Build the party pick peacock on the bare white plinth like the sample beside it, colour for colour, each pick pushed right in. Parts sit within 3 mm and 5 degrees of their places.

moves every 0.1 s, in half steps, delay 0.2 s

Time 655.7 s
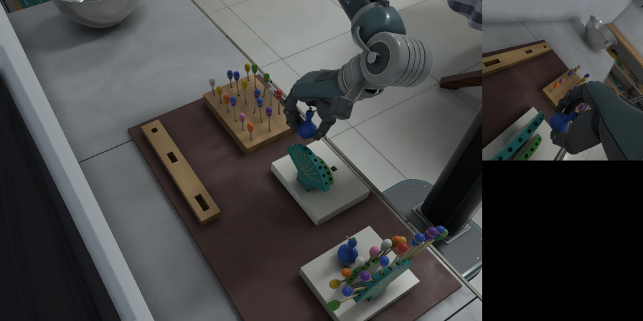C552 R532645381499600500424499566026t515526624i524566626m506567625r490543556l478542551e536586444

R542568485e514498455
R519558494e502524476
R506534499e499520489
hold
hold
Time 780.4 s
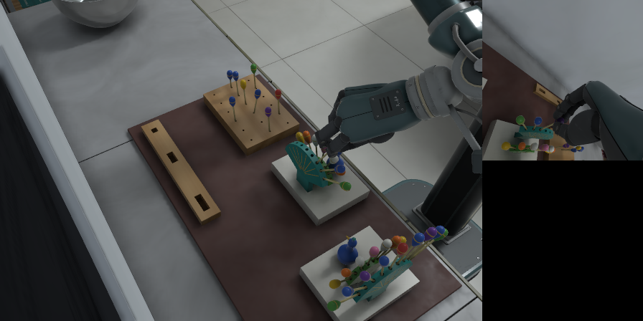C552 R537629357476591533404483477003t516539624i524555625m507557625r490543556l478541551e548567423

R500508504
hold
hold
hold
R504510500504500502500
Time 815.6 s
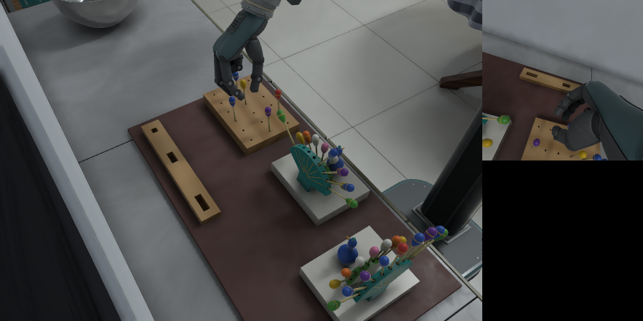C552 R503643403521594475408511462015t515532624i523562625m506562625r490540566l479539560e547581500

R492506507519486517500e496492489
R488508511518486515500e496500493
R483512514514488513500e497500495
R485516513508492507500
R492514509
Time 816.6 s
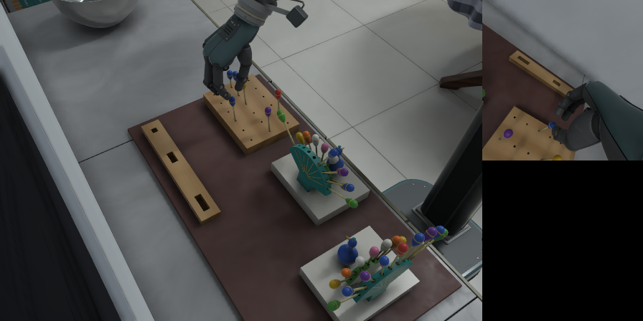C552 R497648409507600496414504449015t515532624i523562625m506562625r490540566l479539560e546579497

R503516505495500499500e501520511
R505522504e501528513
R505522501t500501500i500498500m500498500
R505518497t500504500i500496500m500495500
R505512497i500496500
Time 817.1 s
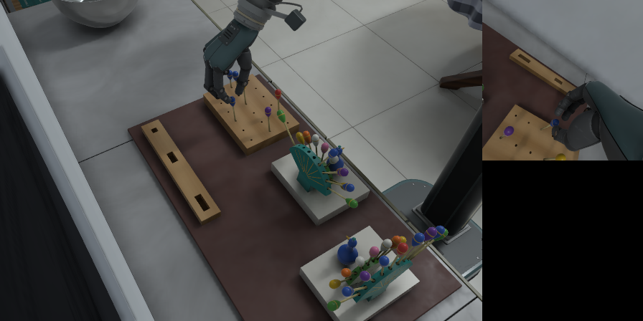C552 R497651409508599494414503449015t515532624i523562625m506562625r490540566l479539560e546582499

Ri500495500m500495500
Rt500503500i500495500m500495500
Rt500499500i500497500m500498500
Rt500506498i500498499m500498499l500500499
R502500499t501513496i499497498m500496497r500500497l500500497
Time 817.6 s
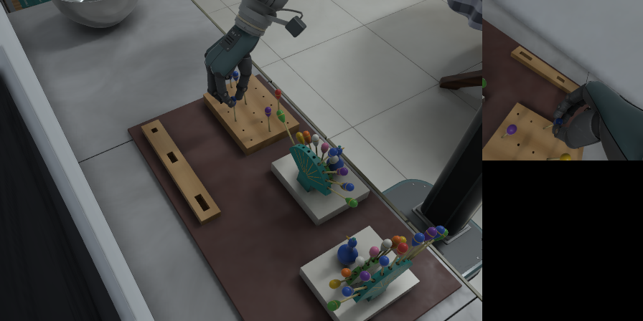C552 R497654409508600494414503449006t515535624i524556626m506556626r490540566l479539560e545583499

R502498499t502518493i498494497m499494496
R502490499t502516494
R502482499i498491497m499493497r500500497l501501498
R500472500t501514495l501501498
R501464497497500499500r500500497l501501498
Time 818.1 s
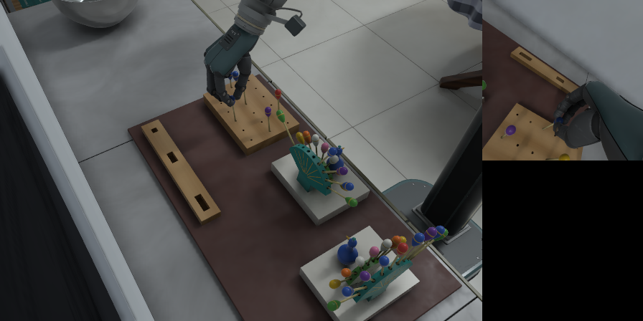C552 R497653409508600494414503449003t516538623i523558625m506555624r491540563l479539557e545583499

R504448479491504496500r500500497l500500498
R509436460483508491500
R516436443477510488500i498490496r499501497l500500498
R523442436471512486500e496486484
R536452442469512486500
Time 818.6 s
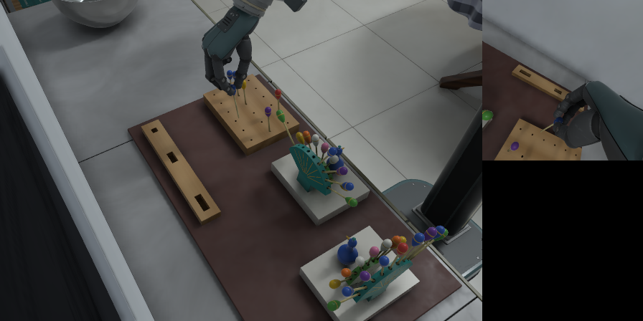C552 R498640403512598485412503452003t516538623i524557626m505554624r491540559l479540554e546581498

R551462452470512485500r500501499l500501499
R567476464469512483500
R576486472468512484500
R569498479477508488500t500514495m500495498r500501499l500501499
R555506483487504494500
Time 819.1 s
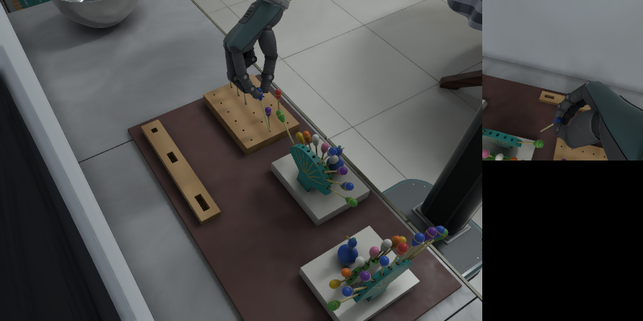C552 R511630389522587457408505462003t515538623i523557625m505554624r490541557l478541552e546580498

R532506487494502497500
R513502495
Re502496503
Rt500509498i499493498m501498499r499501500
hold
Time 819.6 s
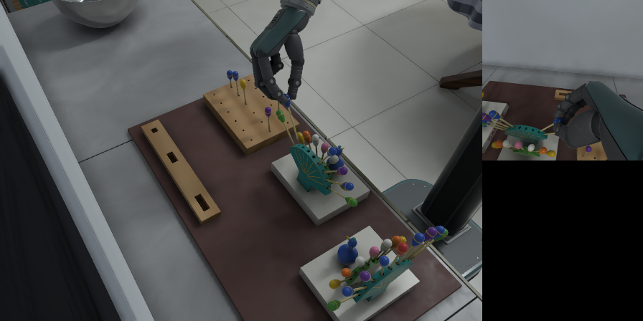C552 R520630386525582448407506465003t515538623i523557625m505554625r490542556l478542551e547582501

R502500499t500509497
R499510503491500496500i498493497
R499520505483502494500
R499518505488502495500
hold
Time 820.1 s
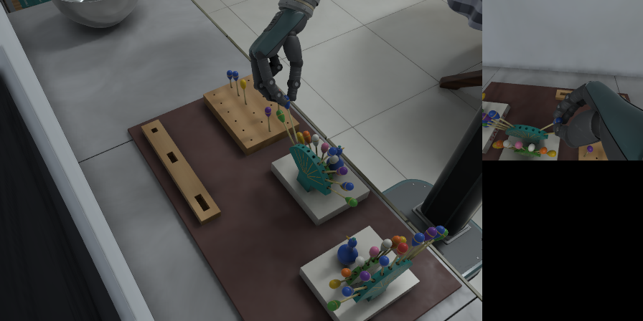C552 R520631386526579444407506465004t515537624i524557625m507555625r490543556l478542551e547583502

R506502494
R506504494
R506504494
R507502496
R509504495t501511496i499492497m499496498
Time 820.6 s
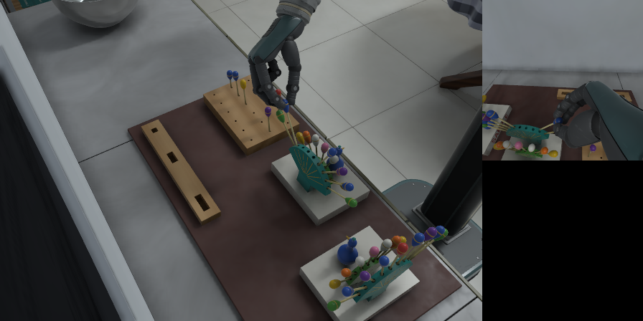C552 R520633386527576441407506465004t515537624i524557625m506555625r490543556l478542551e547585503

R508506493t501513496m499495498
R508506493500500500500t502514495i498491497m500494498
R508506493m500495498
R508506493501500502500i497490496
R509508492
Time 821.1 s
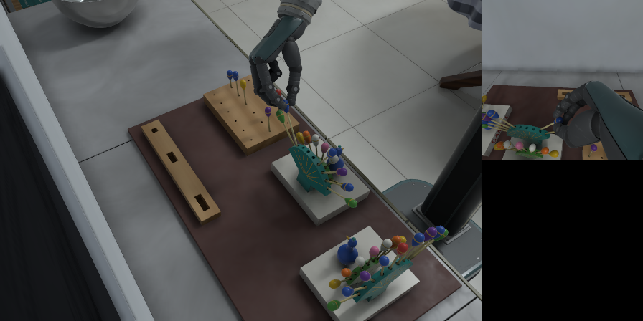C552 R520634386527576441406506465002t515538623i524557625m506554624r490543556l478542551e547585503

hold
R509510492
hold
R509512492
Ri498489496m500499500
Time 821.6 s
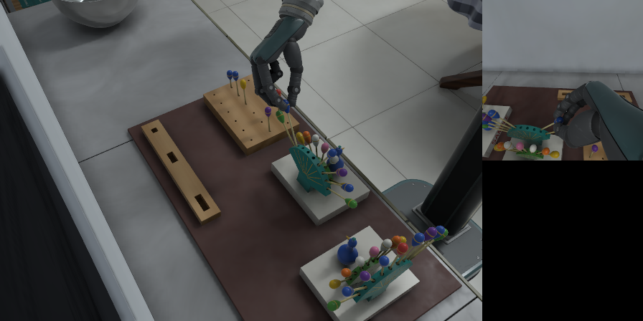C552 R520634385526576441406505466001t514538623i524557625m506552624r490543556l478542551e547585502

hold
Rt502513496i498492498m500498499
Ri499496499m500497498
Rt500493503i501503502m501501502r501498510l501497509
Rt500497503i501498501m501499502
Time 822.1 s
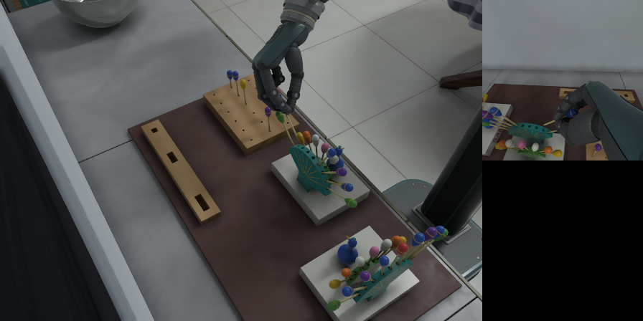C552 R521635384526577441406505465000t515545622i523553624m506551623r490543556l478542551e546586501

hold
Rt499502501i500496500
Rt500506498i499496499m499496499l500500499
R503498501t501512496i498494498m499494497r499500497l500500497
R498496508503500501500t501513495i498493497
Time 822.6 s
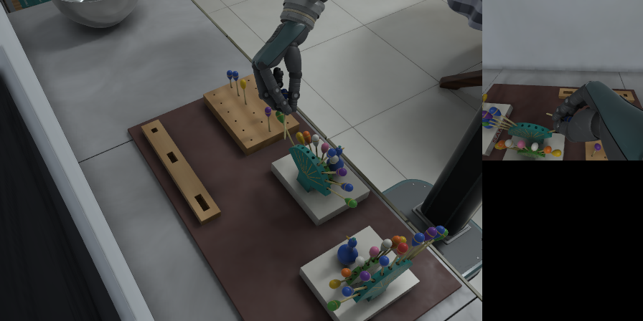C552 R521635385526577441406505465000t515541625i524552626m507551626r491541566l479539560e547586502

R489494518504500500500t501513495m499494496l501500497
R482498524512498500500r500500497l501501498
R478502526522496501500t501514494i498493497l501501498
R480504521526496501500t501515494i498492497m500493497r500500497l500500498
R487504514529496502500t502515494r500500497l500500498
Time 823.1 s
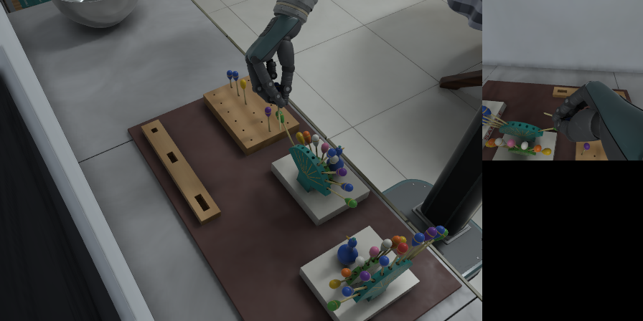C552 R518635389527580447407507465000t515544624i524551625m505549625r490541562l479540556e548585503

R490504510531496501500m500493496l500500498
R490504510529496502500t501511496i497494498m499495497r500501497l500501498
R489504513526496501500
R489504513523496500500l500501499
R489506513522498501500r500501500e493480476
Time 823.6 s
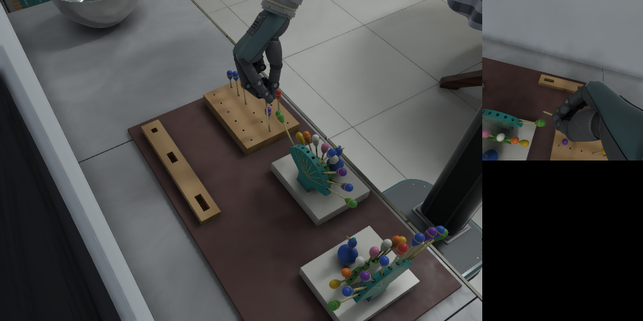C552 R513637394527592470408515464000t516544624i524551626m506549625r490541558l478540553e545580497

R489508513522498501500i499493497
R488506511520496502500
R488508511521496500500t501512495
R491508512521498500500t501513495i498493497m500494497
R491508512522498501500r500501499
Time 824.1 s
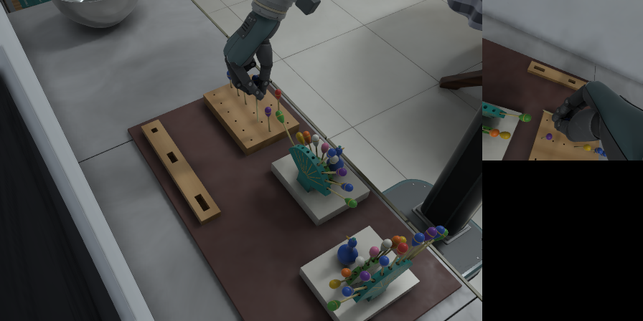C552 R509639398527596490409522464000t515544624i524550625m505549625r490542558l478541552e543576491

R491508512524496502500t501513495
R488508511529496502500
R489510509531496501500
R490512510529494502500
R485518518526496501500
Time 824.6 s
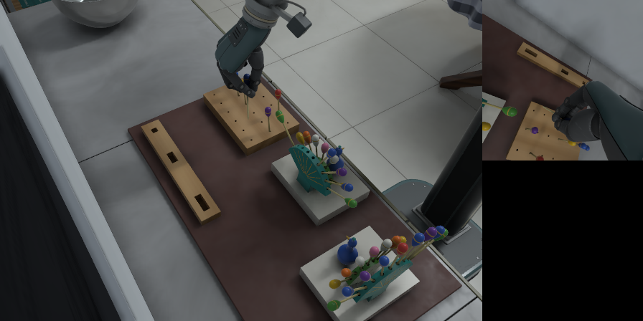C552 R505642403526596513410529467000t515544624i524550625m506549625r490543557l478541552e541573483

R482524524522498501500
R482530522513498502500
R487530514507498500500
R495518507e497506495
Re501496497
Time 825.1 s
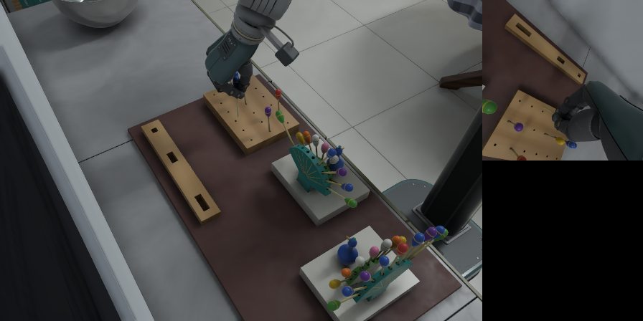C552 R500648408524592531411534470000t515544624i524550625m506549625r490543557l478541552e539573476

hold
hold
R504506507
R502514515
R502518520
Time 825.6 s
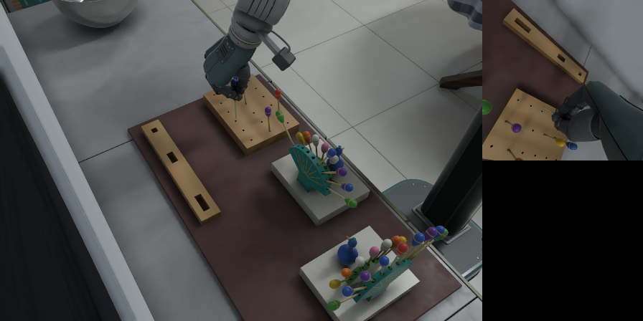C552 R500650409524592532411534470000t515544624i524550625m506549625r490543557l478541552e539573475

R504518519
R504516511
R503514505
hold
hold
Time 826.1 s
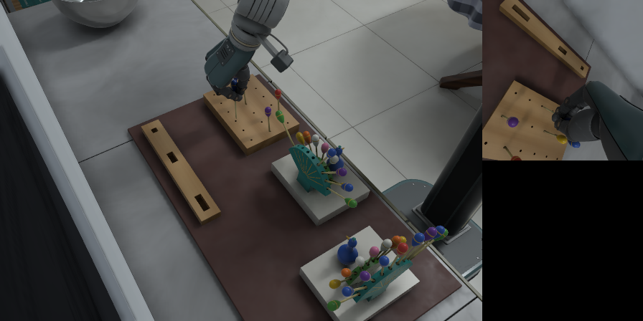C552 R500655413525591532411534470000t515544624i524550625m506549625r490543557l478541552e539576479

hold
R500500500
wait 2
R503500498
R503504498
R503504498
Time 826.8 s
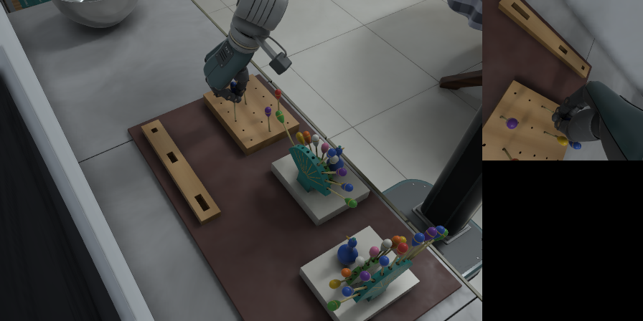C552 R499656414525591532411534471000t515544624i524550625m506549625r490543557l478541552e539576479

R503504498
R502504496
R501502495
R503500494
R504500491
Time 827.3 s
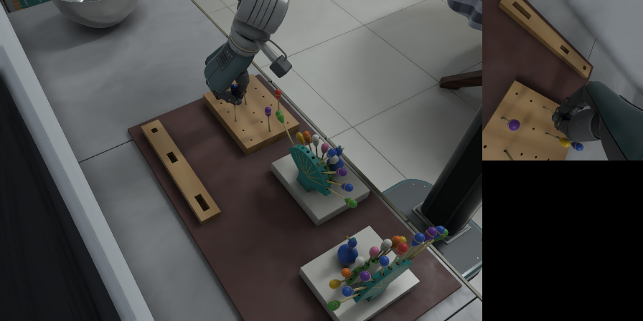C552 R499657413525591532411534471000t515544624i524550625m506549625r490543557l478541552e539577478

R505500488
R505500488
R505502488
R504504491
R505506493
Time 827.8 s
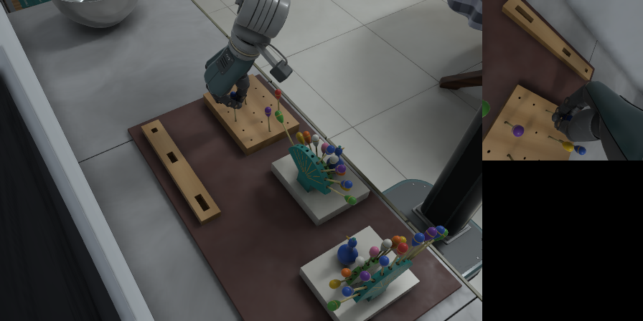C552 R499657411525591532411534471000t515544624i524550625m506549625r490543557l478541552e538577476

R502506496
hold
R502500499
hold
hold
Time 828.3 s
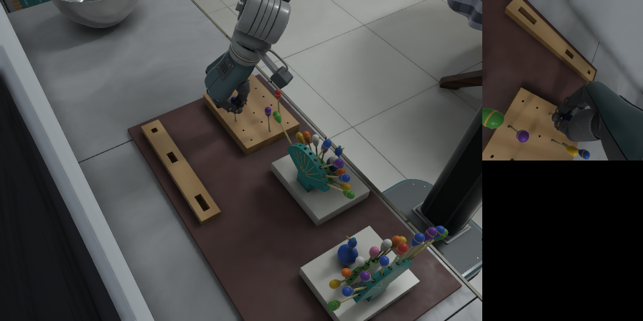C552 R500659409525591532411534471000t515544624i524550625m506549625r490543557l478541552e538578474

R504498500
hold
R503502501
R502504499
Rt501508497i498497499m500498498r500499501l500500501
R503500498t500496500i501507501m500507500r500500503l501498503
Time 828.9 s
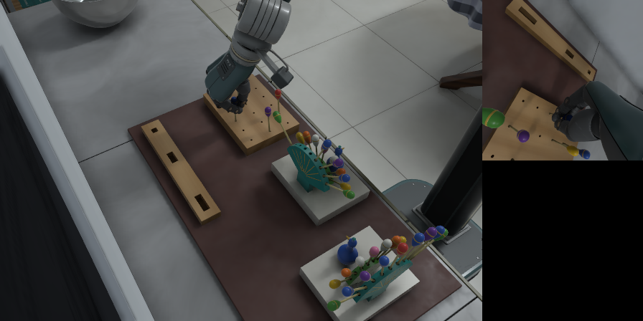C552 R500659409524591532411534471000t515544624i524550625m506549625r490543557l478541552e538578474

Rt500486500i501511500m500515500r500499504l501498506
Rt499484501i500513500m500515501r500498508l500499504
Rl500500502
Rr500498503l500500502
Rt500498500r500500501
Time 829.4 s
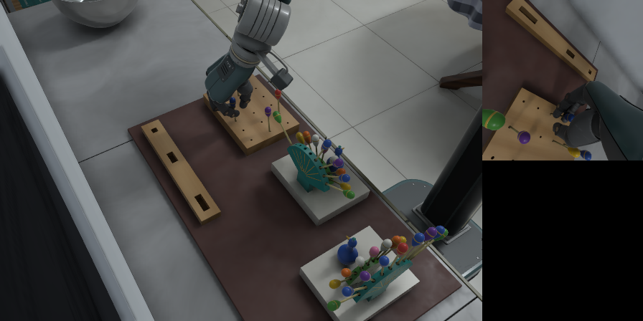C552 R500660409525591532411534471011t515534624i525560626m506561625r490541562l479539557e538578474

hold
Rl500500502
R503498501
R503496501497498502500
R502492499494496506500
R502486499491496508500
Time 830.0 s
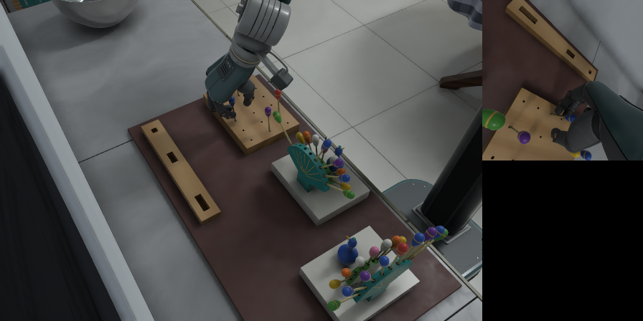C552 R500660409525591532411534471022t515528624i524565626m506566626r490540566l478539560e538578474

R501482497487494510500
R500478500484492512500e511494535
R501476502482490513500t500502500i500497500m500498500
R503476501478490515500t500504499i500497499m500498499l501500499
R503476501477490516500t500501500m500498500l501500500
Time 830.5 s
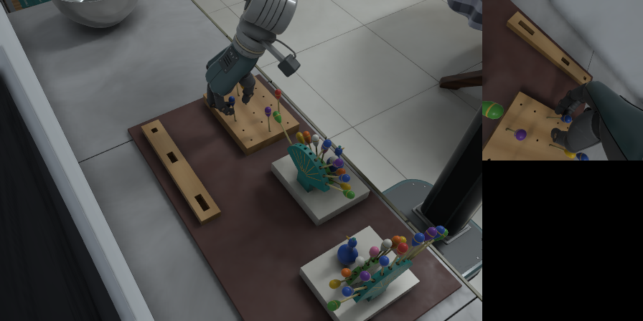C552 R499656409516596524410524463022t515528624i524565626m506566626r490540566l478539560e540578481

R504474502478490517500t500503499i500497499m500498499
R507474505478490517500t501509498i499495499m500495499r500500498l500500498
R510478506480490514500t502515496i499493498m500493497r500500497
R507484505485492511500t500498500i500501500m500501500r500500501l499500500
R505490501492496507500t499493502i501504501m500503501l500500501
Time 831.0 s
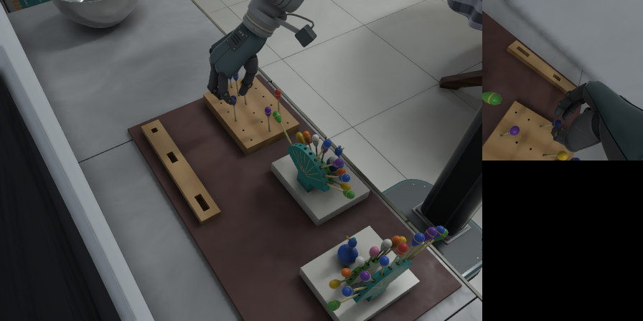C552 R499650409501600504412502452014t515533623i524560625m506562625r490540565l479539559e544580495

R504496500r500500502
hold
hold
R497508506491500492500
R491518512484500484500
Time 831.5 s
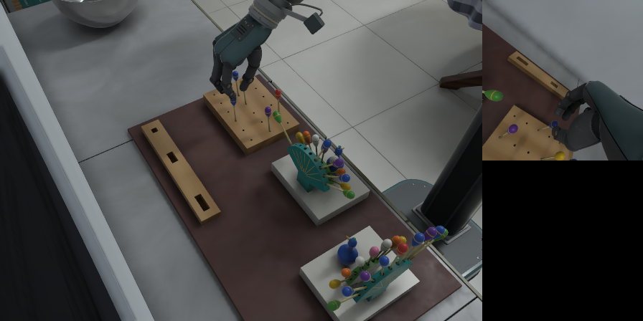C552 R499648409496600497414494449016t515531624i524562625m506562625r490540566l479539559e547582500

R493524508489500488500
R500520500t500503500i500498500m500498500
R504516495t500506500i500496500m500496500
R505510497i500496500
R504506500t500505500i500495500m500496500
